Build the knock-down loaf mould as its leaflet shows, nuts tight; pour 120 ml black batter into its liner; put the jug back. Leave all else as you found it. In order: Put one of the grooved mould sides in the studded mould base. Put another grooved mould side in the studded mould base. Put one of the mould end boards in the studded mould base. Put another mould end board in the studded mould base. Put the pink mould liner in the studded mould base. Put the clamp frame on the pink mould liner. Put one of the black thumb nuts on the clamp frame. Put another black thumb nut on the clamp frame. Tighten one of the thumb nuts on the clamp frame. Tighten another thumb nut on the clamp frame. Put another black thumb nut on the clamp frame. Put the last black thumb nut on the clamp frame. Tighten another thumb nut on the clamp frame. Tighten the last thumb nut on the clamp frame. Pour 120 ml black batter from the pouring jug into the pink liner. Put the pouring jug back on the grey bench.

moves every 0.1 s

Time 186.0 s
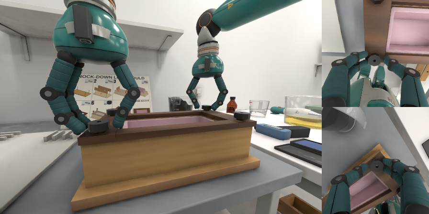C509 R534510337501600501592499462034t500474645i512525646m488525647e586446282 L476510292499600500597501523034t500526645i512475647m488475646e402454294 E507509

R500501498499441500500 L499501501500441501500
R501501498499442499500e504504500 L499500501500442501500e498490497
R501500499500442499500 L499500501500442500500
R501499499499441500500 L499499500501441500500
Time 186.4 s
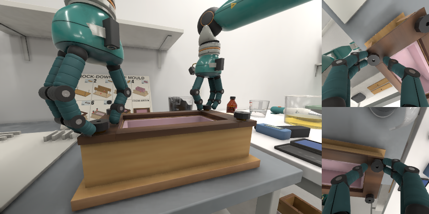C509 R534510336500600502583499556034t500474645i512525646m488525647e588448282 L476510292500600499535501594034t500526645i512475647m488475646e401450293 E507509

R501500500499442500500 L499500500500442500500
R501501500499442499500 L499500500500441500500
R501501500499441499500 L499500500500441501500e501490497
R500500500499441499500 L499500499500442501500
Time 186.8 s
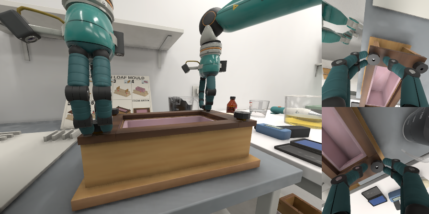C509 R535510336499600501522499598034t500474645i512525646m488525647e589452283 L476510292500600500461501592034t500526645i512475647m488475646e401447292 E507509

R501500500500445499500e501502500 L499500499501445500500
R500500500500466500500 L499500499500466500500
L500499500500488500500
hold
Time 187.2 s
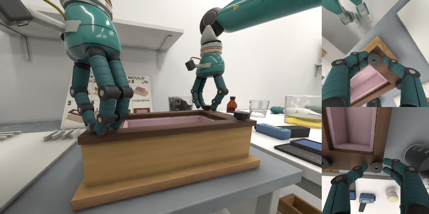C509 R535510336498600501460499591034t500474645i512525646m488525647e589453283 L475510292500600500414500551034t500526645i512475647m488475646e400445291 E507509

R500500500500500500500 L500500500500500500500
hold
Rt500504500i500496500m500495500 Lt500497500i500504500m500504500
Rt500511500i500489500m500489500 Lt500489500i500511500m500511500
Rt500506498i500496499m500495498 Lt500495499i500504499m500504499
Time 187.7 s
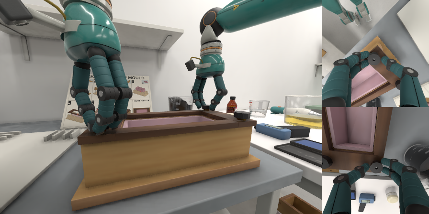C509 R535510336498600501460499591026t500478646i512521647m488522647e589453283 L475510292500600500414500551027t500522645i512478647m488479647e400445291 E507509

Rt500513495i500491497m500490496 Lt500488496i500510497m500509497
Rt500519491i500487494m500483493 Lt500483492i500516494m500515494
Rt500520491i500485494m500482493 Lt500481491i500517493m500516494
R501499500500504500500t500520491i500485495m500480493 L500500501500504500500t500480492i500519493m500518494
